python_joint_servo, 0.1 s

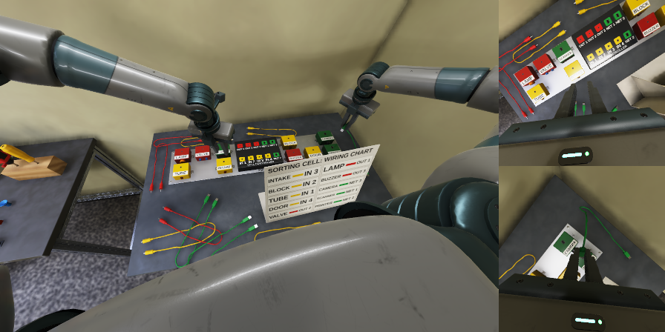R joints 96 80 -115 99 -106 71 93, 511 -639 974, 8 -22 -97, -93 -36 0, 13. L joints 106 9 -118 113 -98 56 73, 517 -50 1026, 16 -11 -98, -54 -84 0, 28. Torso joints 830. Base. Head -19 58. Camera 120 -26 1540, 49 -17 -85, -33 -95 0
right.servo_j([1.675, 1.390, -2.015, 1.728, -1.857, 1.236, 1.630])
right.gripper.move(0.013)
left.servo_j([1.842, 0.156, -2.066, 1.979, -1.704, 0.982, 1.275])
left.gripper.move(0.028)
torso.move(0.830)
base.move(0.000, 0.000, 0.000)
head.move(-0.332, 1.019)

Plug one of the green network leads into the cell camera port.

right.servo_j([1.670, 1.294, -2.069, 1.756, -2.020, 1.293, 1.947])
right.gripper.move(0.000)
left.servo_j([1.841, 0.156, -2.067, 1.979, -1.706, 0.981, 1.275])
